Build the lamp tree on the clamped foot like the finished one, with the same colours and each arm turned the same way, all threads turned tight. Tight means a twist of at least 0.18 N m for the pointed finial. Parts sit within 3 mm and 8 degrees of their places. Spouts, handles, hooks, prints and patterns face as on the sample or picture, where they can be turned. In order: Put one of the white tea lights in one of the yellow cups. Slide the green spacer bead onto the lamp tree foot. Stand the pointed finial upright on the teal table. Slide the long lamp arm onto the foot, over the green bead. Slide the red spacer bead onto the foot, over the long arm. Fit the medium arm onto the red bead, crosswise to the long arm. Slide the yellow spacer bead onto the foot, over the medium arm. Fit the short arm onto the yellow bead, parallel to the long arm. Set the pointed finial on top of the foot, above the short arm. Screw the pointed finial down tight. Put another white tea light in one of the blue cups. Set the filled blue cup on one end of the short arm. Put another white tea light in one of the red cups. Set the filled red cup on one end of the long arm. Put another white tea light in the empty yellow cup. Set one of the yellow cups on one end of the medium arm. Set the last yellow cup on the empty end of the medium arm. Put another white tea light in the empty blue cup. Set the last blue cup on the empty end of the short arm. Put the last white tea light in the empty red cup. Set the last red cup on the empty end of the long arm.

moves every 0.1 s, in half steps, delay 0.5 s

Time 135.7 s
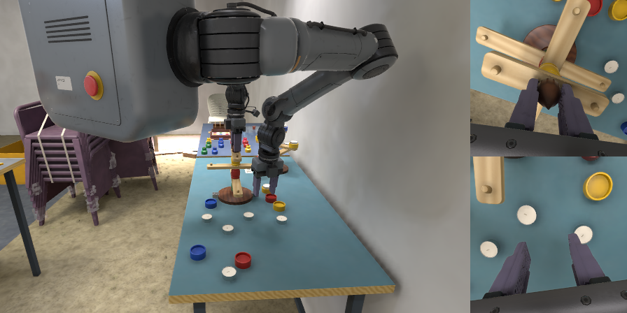C519 R525606463495599513595500533050e572494412 L500582510500600500518500402028e436473506

L499498502500556500500e499504502
L500498500500552500500
L500498500500534500500
L500498500500514500500
hold
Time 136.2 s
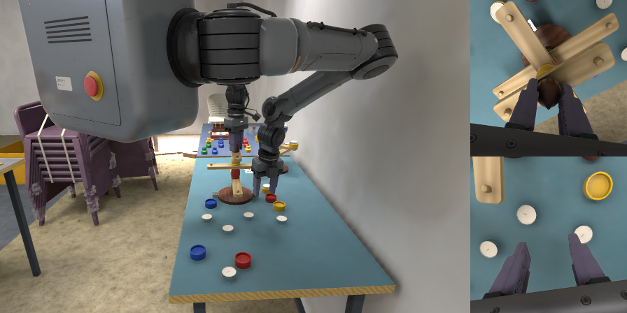C519 R525606463495599513595500533050e572494412 L500582510500600500431500428028e436473506

hold
hold
hold
hold
hold
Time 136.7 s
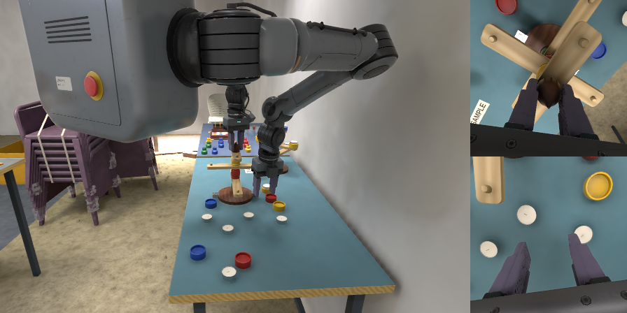C519 R525606463495599513595500533050e572494412 L500582510500600500410500456029e436473505

L500498500500500500513
hold
hold
hold
hold
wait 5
